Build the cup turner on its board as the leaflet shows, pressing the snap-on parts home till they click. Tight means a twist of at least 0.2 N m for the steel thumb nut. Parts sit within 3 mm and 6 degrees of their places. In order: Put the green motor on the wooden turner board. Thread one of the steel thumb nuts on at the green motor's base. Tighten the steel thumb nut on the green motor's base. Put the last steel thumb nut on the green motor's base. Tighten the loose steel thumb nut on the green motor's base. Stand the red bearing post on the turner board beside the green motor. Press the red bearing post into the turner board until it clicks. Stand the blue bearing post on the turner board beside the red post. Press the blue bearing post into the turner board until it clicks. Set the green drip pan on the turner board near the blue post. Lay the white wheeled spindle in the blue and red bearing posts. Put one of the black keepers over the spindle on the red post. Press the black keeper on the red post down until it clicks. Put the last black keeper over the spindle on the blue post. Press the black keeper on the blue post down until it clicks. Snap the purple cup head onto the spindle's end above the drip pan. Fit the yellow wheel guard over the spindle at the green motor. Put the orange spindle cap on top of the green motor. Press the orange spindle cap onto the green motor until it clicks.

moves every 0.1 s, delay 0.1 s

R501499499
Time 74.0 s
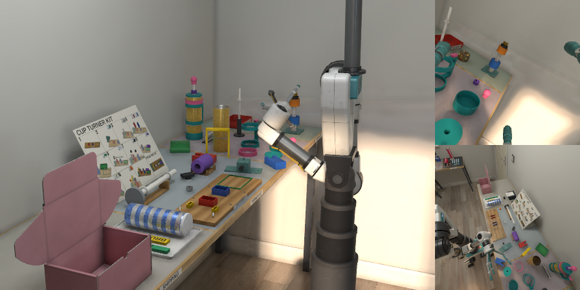C517 R566655896521510597598501479175t500404700i583548700m417548700e617702799

R501497499
R501491498e500493501
R501483498e500485501
R501474498e499477501
R501468498e497474501
R500467499e496473501
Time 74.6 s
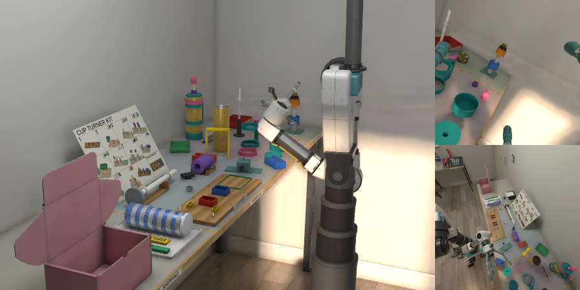C517 R566651896521510597598501479175t500404700i583548700m417548700e616698799

R500469499e498473501
R500469499e499473501
R501470499e500472501
R501471499e502472501
R501472498e502472500
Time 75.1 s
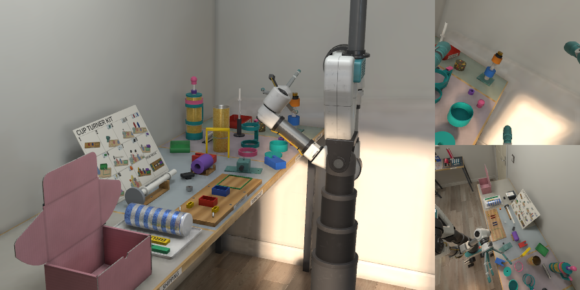C517 R566638896521510597598501479175t500404700i583548700m417548700e615687799

R500472498e502472500
R500471498e501472501
R500472499e502472501
R501476499e505472500
R501482499e507476500
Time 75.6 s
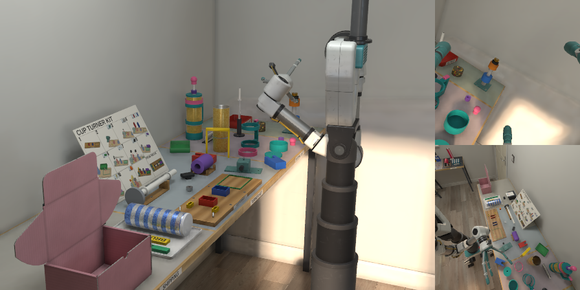C517 R566627896521510597598501479175t500404700i583548700m417548700e615676799

hold
hold
hold
hold
hold
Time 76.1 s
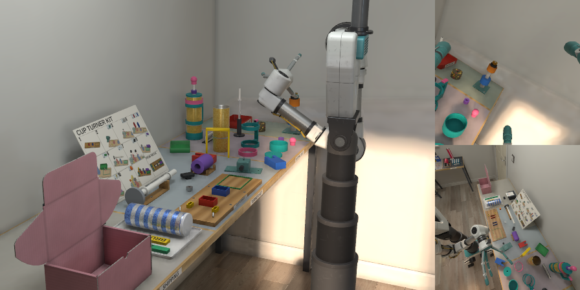C517 R566623896521510597598501479175t500404700i583548700m417548700e617670799

B501504500
B503513500
B506525500
B508537500
B510546500
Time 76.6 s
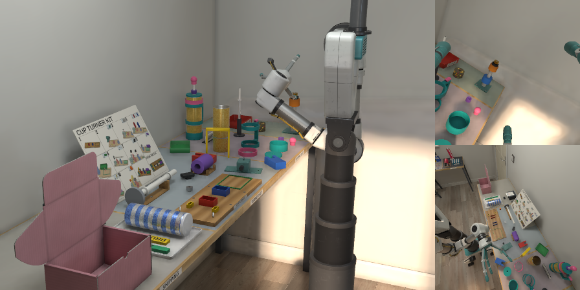C517 R563623892521511597598501479175t500404700i583548700m417548700e614670794

B512553500
B513559500
B514562500
B515564500
B515564500
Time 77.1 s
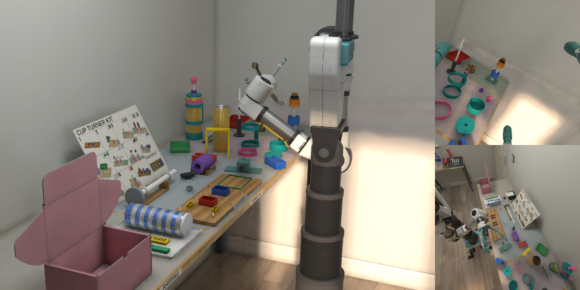C517 R546622862521510597598501479175t500404700i583548700m417548700e598670768

B514562500
B513557500
R502500501 B512552499
B510544499
B508535500
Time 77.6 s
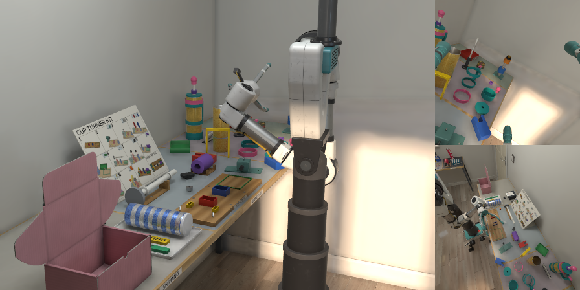C517 R529622834521510597598501479175t500404700i583548700m417548700e581670740

B505525501
B503514500
hold
hold
hold
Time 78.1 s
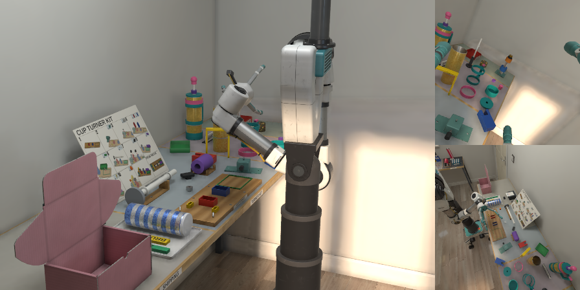C517 R525622826521510597598501479175t500404700i583548700m417548700e576670730

hold
hold
hold
hold
hold
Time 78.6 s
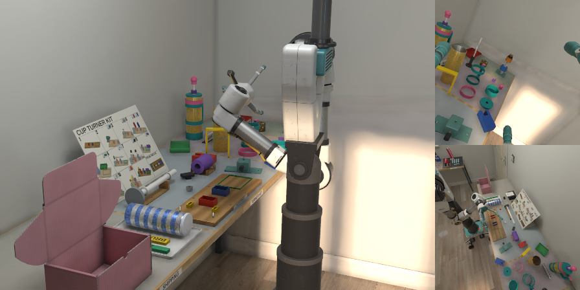C517 R525623827521510597598501479175t500404700i583548700m417548700e576670730

hold
hold
R501500500499500500500t500502500i498499500m502499500
R501501501497500501500t500508500i493496500m507496500
R501504505493500502500t500512500i490494500m510494500
R502508509488500503500t500511500i490494500m510494500
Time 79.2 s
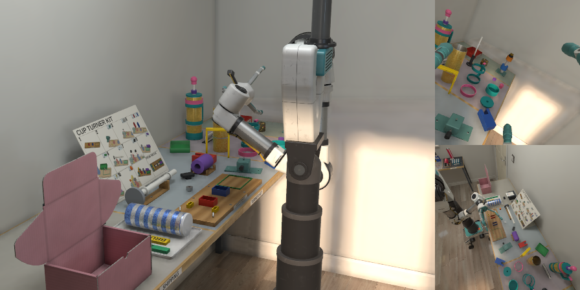C517 R525623827521512597598501479168t500409700i578545700m422545700e575670730

R503514515481500504500t500511500i491495500m509495500
R503518520476500505500t500511500i490495500m510495500
R504523526470500507500t500511500i491495500m509495500e432494515
R504527531465500508500t500511500i491495500m509495500e421490531
R504530535462499509500t500511500i491494500m509494500e414483545
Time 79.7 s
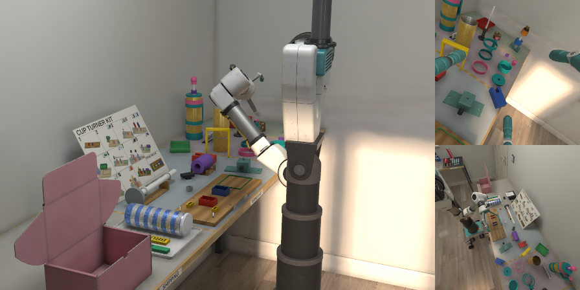C517 R526632835520542589597501478132t500428700i563536700m437536700e559669729

R504531536460499509500t500511500i491494500m509494500e405471549
R505532537460499510500t500511500i490494500m510494500e400457551
R505532537460499510500t500511500i490495500m510495500e402444557
R505534537460499510500t500511500i490495500m510495500e414436566
R505535538460499510500t500512500i490494500m510494500e431431575
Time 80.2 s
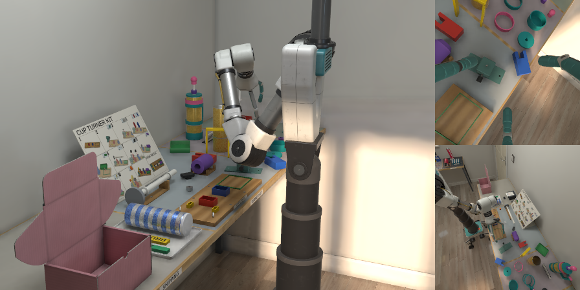C517 R527649849512584553598500478097t500446700i548528700m452528700e521657748

R506536539460500510500t500511500i490494500m510494500e448428582
R506537539460500510500t500505499i494496499m506496499e465424587
R506538539460500510500t500519496i477487495m523487495e484424592
R505539538460500510500t500501500i498499500m502499500e505429594
R504539535463499509500e524439591
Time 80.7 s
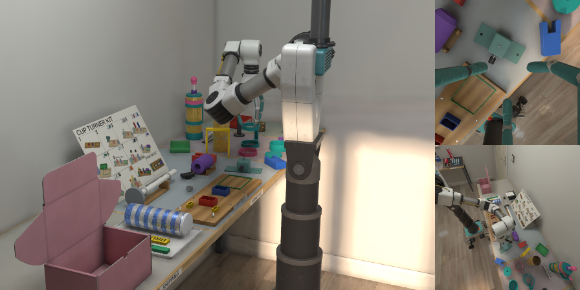C517 R529666862500600498598499478052t500466698i528516697m472516697e500628780

R504539531466499508500e542452585
R503540525471499507500e553463575
R501541520475499507500e564472567
R499540513481499506500
R499538507486500505500
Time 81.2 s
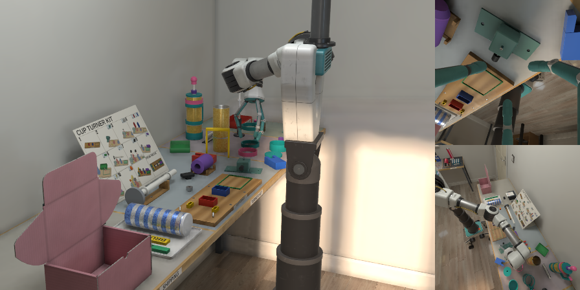C517 R530682871491588453598499479069t500459700i536521700m464521700e514608814

R499533500491500503500
R499528495
R499519493
R499510494
R500503495
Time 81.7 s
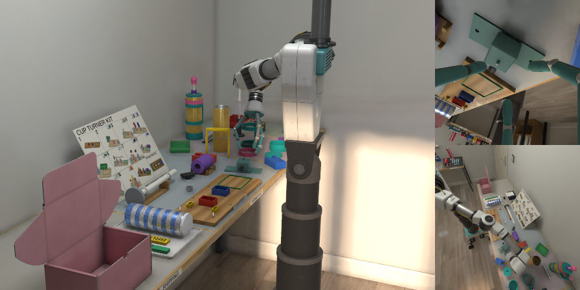C517 R529694871488582444598500479069t500459700i536521700m464521700e531608825

hold
hold
hold
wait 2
R501497496
R502496495
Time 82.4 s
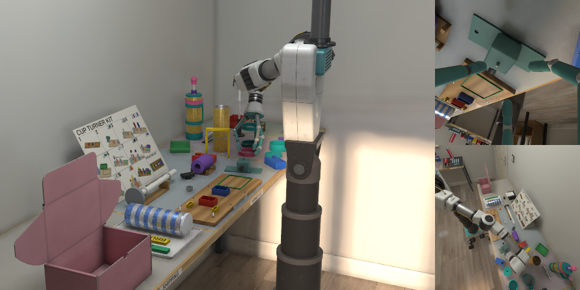C517 R529695871488582444598500479069t500459700i536521700m464521700e531609824

R502496494
hold
hold
hold
Rt500494500i499499500m501500500
Rt500479500i485491500m515491500
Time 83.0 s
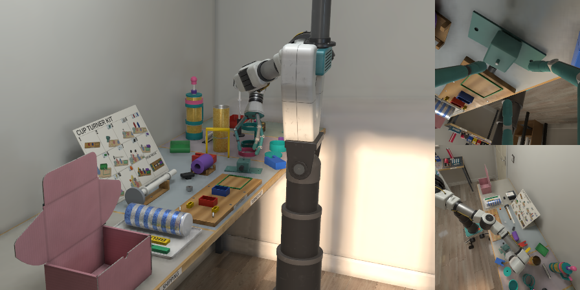C517 R529695870488582444598500479069t500459700i536521700m464521700e529610823

Rt500480500
Ri487492500m514492500
hold
Ri498499500m502499500
hold
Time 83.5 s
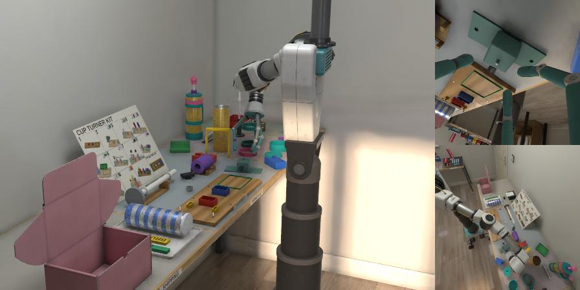C517 R529695870488582444598500479059t500438700i520511700m481511700e529610823

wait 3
R501501497
R501506495
R501515493
R500523490
R499527489
R499526489
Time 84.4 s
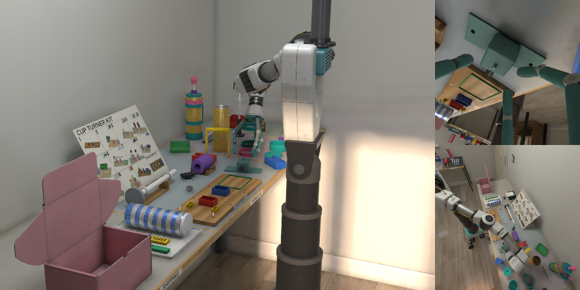C517 R529699869488582444598500479058t500438700i520511700m481511700e530612823

R500521491
R500515492
hold
hold
hold
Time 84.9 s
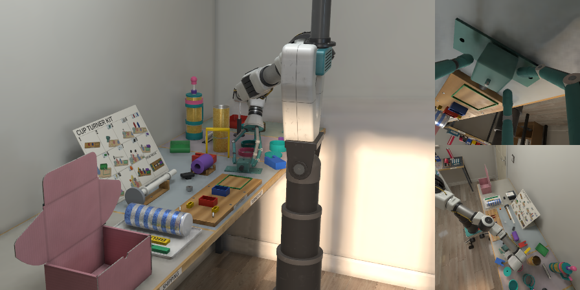C517 R529708867488582444598500479058t500438700i520511700m481511700e532616822

hold
Rt500513500i494497500m506497500
Rt500518500
R501498497t500518500m505497500
Rt500517499
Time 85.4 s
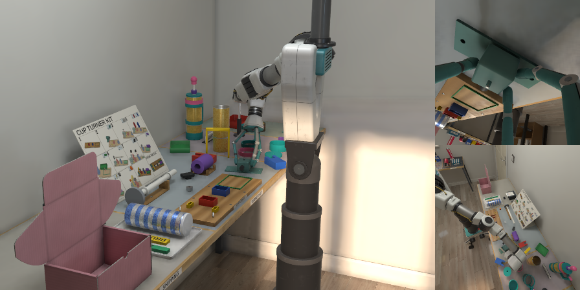C517 R528708866488582444598500479044t500449700i515509700m486509700e532616822

Rt500518498i497496499m502496499
Rt500518498i496493499m503493499
Rt500516498i495489498m504489498
Ri495484497m505485497
Ri494482495m507482495
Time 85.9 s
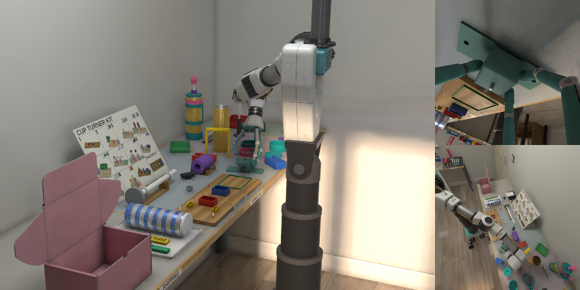C517 R528708866488582444598500479042t500454700i514512700m485511701e532616822

Ri493482494m508481494
hold
hold
hold
R501493497
R501488497
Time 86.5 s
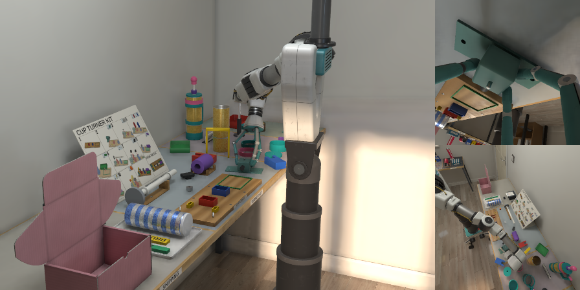C517 R528708866488582444598500479041t500450700i514507699m486507699e532616822

R501482497
R501479497
R501481497
hold
R501493498
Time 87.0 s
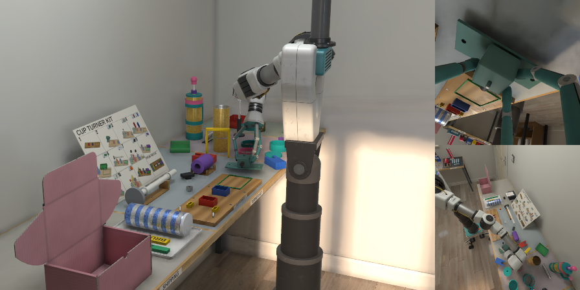C517 R528703866488582444598500479041t500450700i514507699m486507699e528615820

hold
hold
R501493498500500501500
R501488498
R501481498
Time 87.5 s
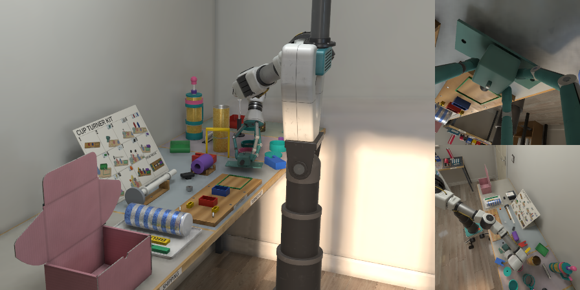C517 R528702866488582444598500479041t500450700i514507699m486507699e528615820

R501478497
R501482497
hold
R501494498
hold
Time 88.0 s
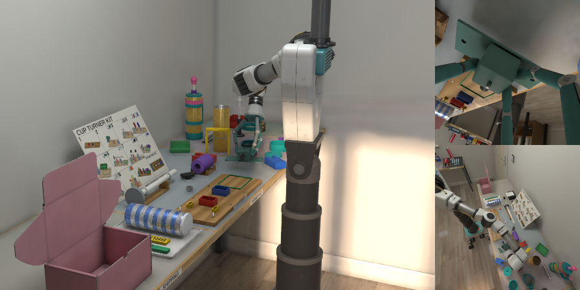C517 R528696866488582444598500479041t500450700i514507699m486507699e525613819

hold
B500505500
B501517500
B502532500
R498493492 B503542500
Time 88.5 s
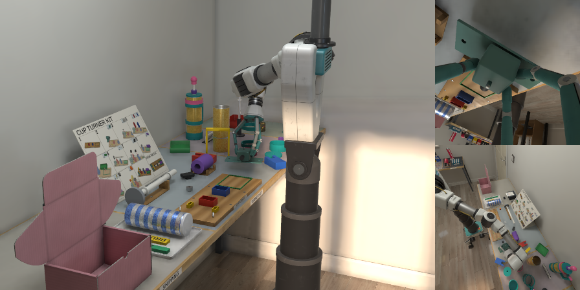C517 R528697864488581443598500479041t500450700i514507699m486507699e524613817

B502543500
R500494492 B502532500
R504498498 B501513500
hold
hold
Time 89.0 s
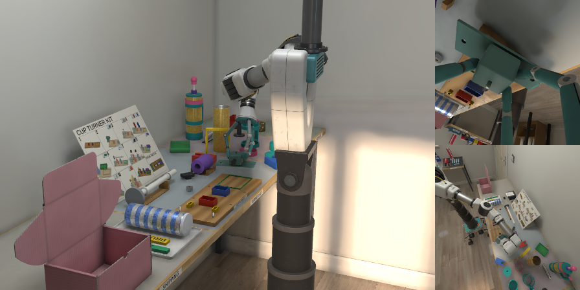C517 R520694844489583445598500480041t500450700i514507699m486507699e516613799

R505504509
R499500501
hold
hold
hold
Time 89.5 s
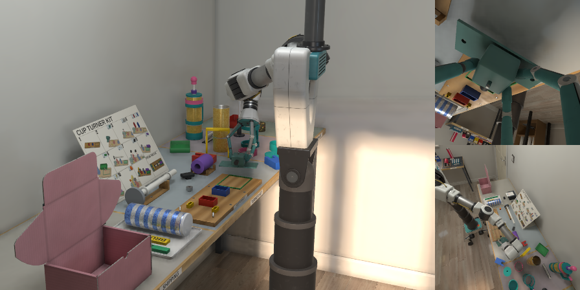C517 R522697850488582444598500479041t500450700i514507699m486507699e519613802

hold
hold
hold
R501498498 B500501500
B501510500
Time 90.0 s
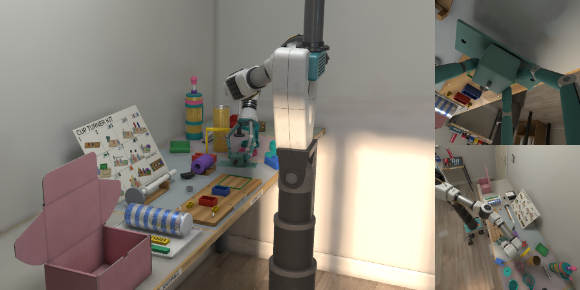C517 R521696848488582444598500479041t500450700i514507699m486507699e518613801

B503525500
B504539500
B505545500
B504540500
R502495495 B503525500
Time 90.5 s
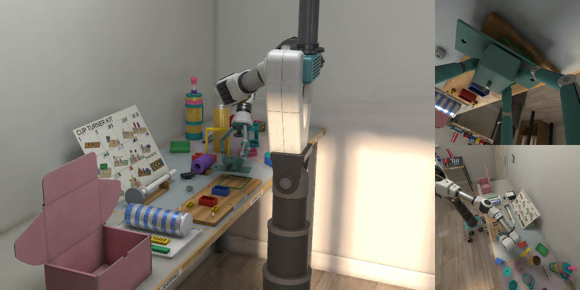C517 R514696832488582444598500479041t500450700i514507699m486507699e508613786

hold
hold
R506506511
hold
hold
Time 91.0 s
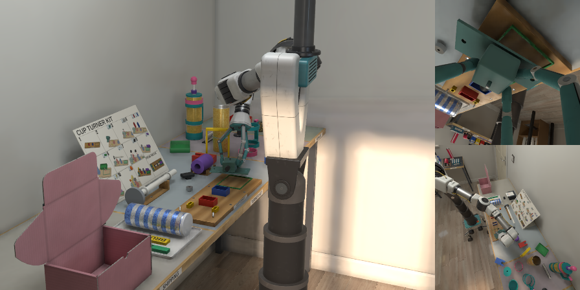C517 R513696830488582444598500479041t500450700i514507699m486507699e511613784

hold
hold
hold
hold
hold
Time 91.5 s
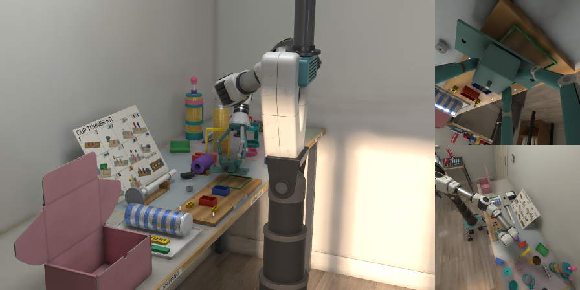C517 R512696828488582444598500479041t500450700i514507699m486507699e508613781

hold
R501497498 B498502500
B490507500
R500496496 B478516500
B466524500
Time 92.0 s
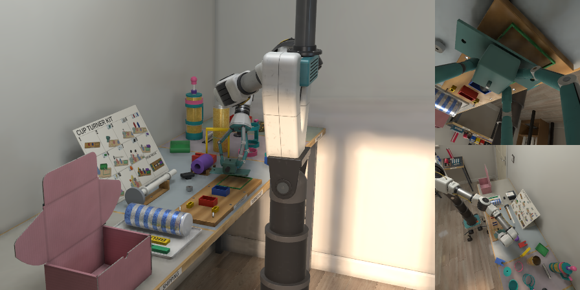C517 R514697827488582443598500479041t500450700i514507699m486507699e509613780

B458530500
B454533500
R500496495 B454533500
B457529500
B465522500
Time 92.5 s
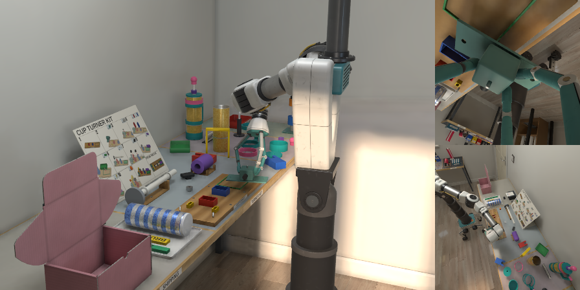C517 R531695802488582444598500479041t500450700i514507699m486507699e523613757

B477514500
B490506500
R500501504
hold
hold
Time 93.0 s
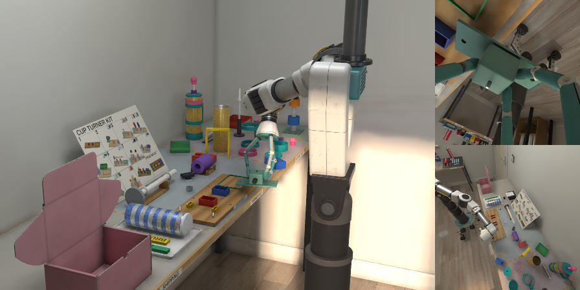C517 R537696796488582444598500479041t500450700i514507699m486507699e535613749

hold
hold
hold
hold
hold
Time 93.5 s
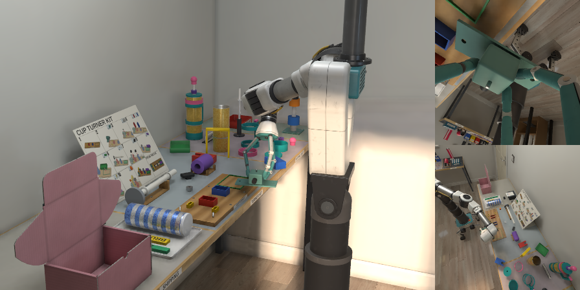C517 R537696795488582444598500479041t500450700i514507699m486507699e533613748

hold
R501497498
B499493500
B498480500
B497466500
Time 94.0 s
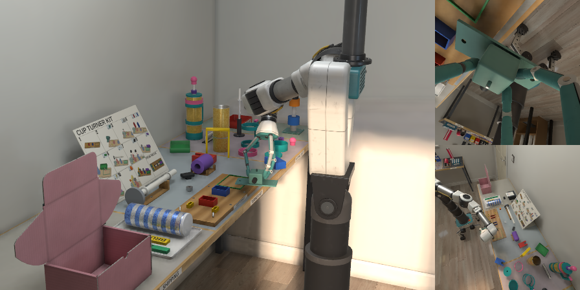C517 R537695796488582444598500479041t500450700i514507699m486507699e533613749

B497458500
B497459500
B498469500
B499485500
hold
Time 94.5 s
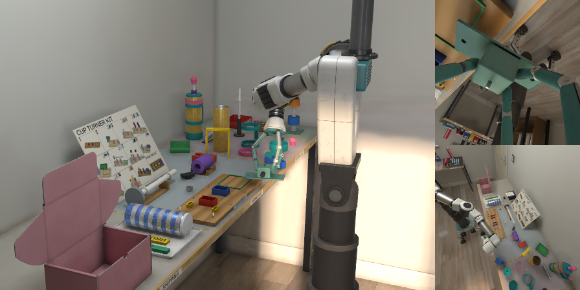C517 R546697817488581443598500479041t500450700i514507699m486507699e543613768

hold
hold
hold
hold
R505502504
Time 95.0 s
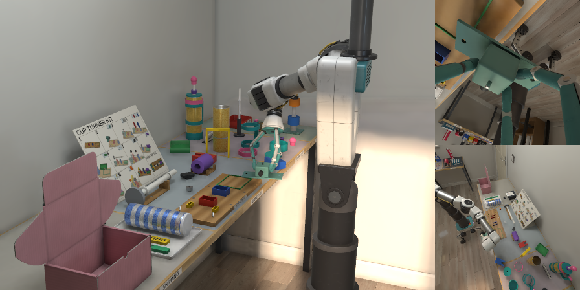C517 R544694812488582444598500479041t500450700i514507699m486507699e538613765

hold
hold
hold
hold
hold
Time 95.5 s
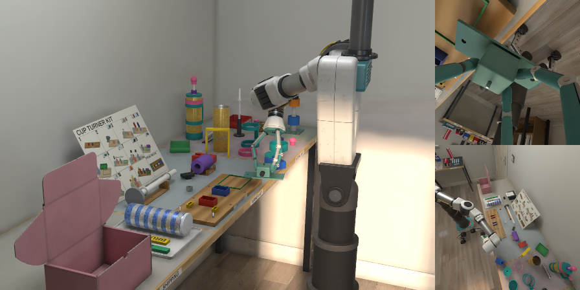C517 R545696815488582444598500479041t500450700i514507699m486507699e541613768

hold
hold
B502501500
B510504500
B523510500
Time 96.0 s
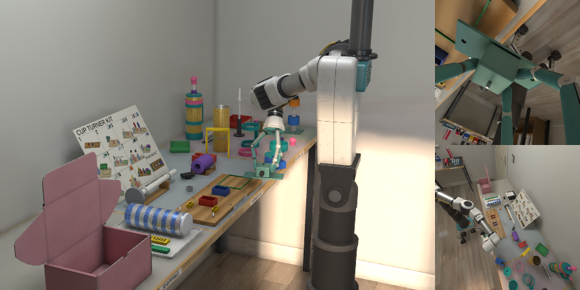C517 R544696814488582444598500479041t500450700i514507699m486507699e540613767

B536517500
B546522500
B551524500
B551524500
R503497497 B547521500
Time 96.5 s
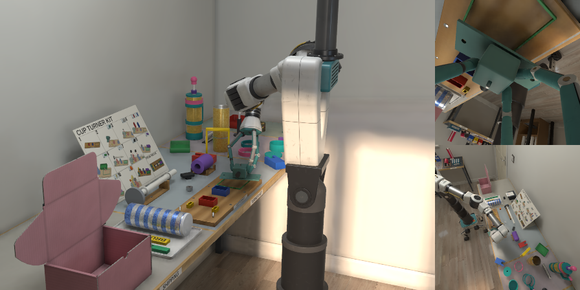C517 R519695811488582444598500479041t500450700i514507699m486507699e518613764

B538516500
B526510500
R504499501 B511504500
hold
hold
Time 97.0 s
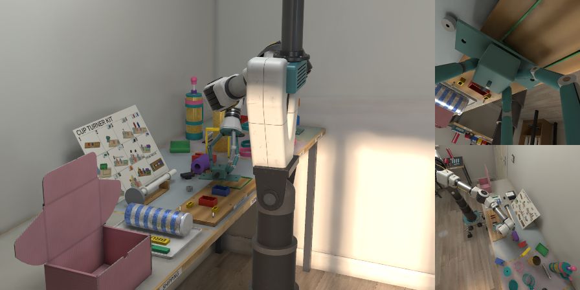C517 R504695809488582444598500480041t500450700i514507699m486507699e501613763

hold
hold
hold
hold
hold
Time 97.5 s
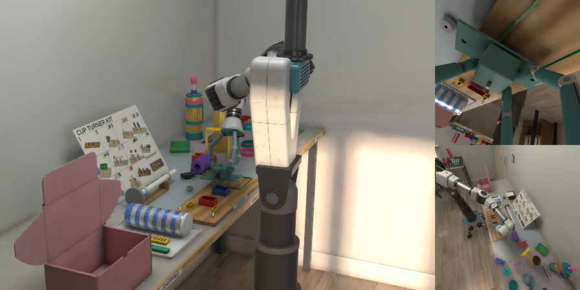C517 R505696810488582444598500479041t500450700i514507699m486507699e500613763

hold
hold
hold
R500495498
R499492499502500500500
R496485502504500499500
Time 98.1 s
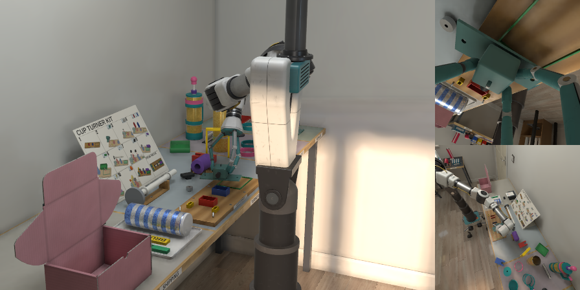C517 R504695810488582444598500479041t500450700i514507699m486507699e500613762

R492478505506500498500e489484501
R487471510508500497500e484474501
R481466516510500497500e482467501
R473462522513500496500
R468460529515500495500
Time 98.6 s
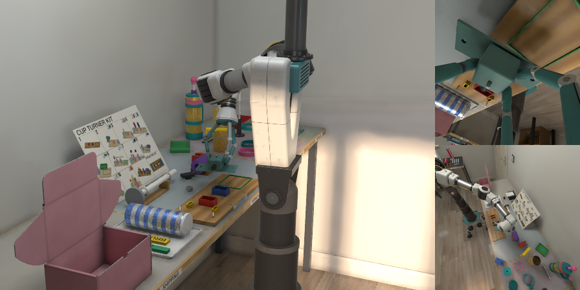C517 R500687814491587452598499479041t500450700i514507699m486507699e493606760

R462463535516500495500
R460467538516500495500
R461472538515500495500
R464476535513500496500
R470481529511500497500
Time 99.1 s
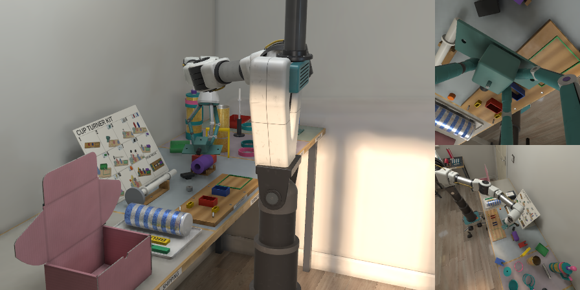C517 R484674831498596472598496479041t500449700i514507699m486507699e487596760

R476484523509500498500
R484489514507500499500
R492493506504500500500
R498496500
hold
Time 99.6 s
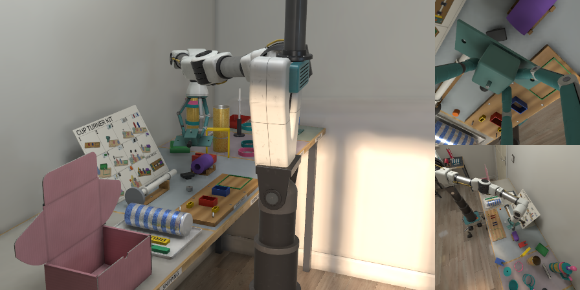C517 R476671840501598481598495479041t500449700i514507699m486507699e489591763

hold
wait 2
Re510505506
Re512512506
hold
Re514514506
